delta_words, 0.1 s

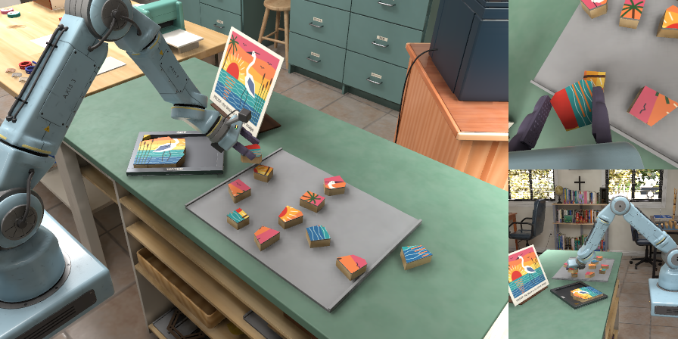R -14 673 991, 76 63 -12, -15 0 -99, 56. Base. Camera 754, 0 59 81, 100 1 0

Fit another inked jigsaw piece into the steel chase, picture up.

R left 53 away 25 cw 2 close 8 B500500500
